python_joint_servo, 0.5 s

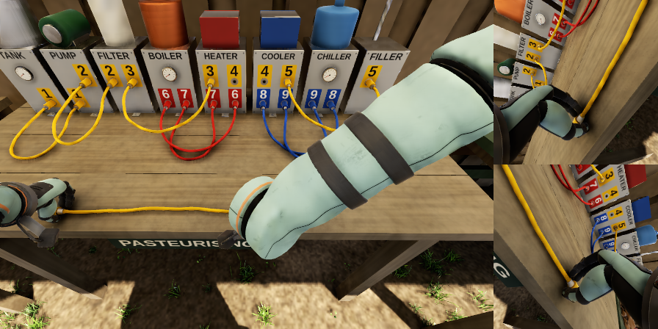R joints 141 36 -117 125 98 -92 141, 483 -73 13, 5 -34 -94, 100 -2 6, 22, tips 12 22 104, 18 57 106, 4 57 105. L joints 86 108 -79 137 66 -75 84, 487 386 13, 5 35 -94, -100 0 -5, 21, tips 12 -23 104, 17 -56 105, 4 -57 105. Torso joints 111. Base. Head 0 27. Camera 250 2 390, 70 0 -71, 0 -100 0
right.servo_j([2.468, 0.635, -2.046, 2.177, 1.703, -1.599, 2.459])
right.gripper.move(0.022)
right.move_thumb(0.012, 0.022, 0.104)
right.move_index(0.018, 0.057, 0.106)
right.move_middle(0.004, 0.057, 0.105)
left.servo_j([1.509, 1.880, -1.386, 2.386, 1.155, -1.318, 1.467])
left.gripper.move(0.021)
left.move_thumb(0.012, -0.023, 0.104)
left.move_index(0.017, -0.056, 0.105)
left.move_middle(0.004, -0.057, 0.105)
torso.move(0.111)
base.move(0.000, 0.000, 0.000)
head.move(0.001, 0.473)

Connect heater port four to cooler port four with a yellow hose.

right.servo_j([2.465, 0.635, -2.048, 2.174, 1.700, -1.598, 2.456])
right.gripper.move(0.017)
right.move_thumb(0.013, 0.025, 0.104)
right.move_index(0.018, 0.052, 0.105)
right.move_middle(0.004, 0.054, 0.105)
left.servo_j([1.507, 1.877, -1.388, 2.381, 1.152, -1.315, 1.466])
left.gripper.move(0.000)
left.move_thumb(0.014, -0.042, 0.098)
left.move_index(0.017, -0.045, 0.101)
left.move_middle(0.004, -0.050, 0.103)
head.move(0.002, 0.474)
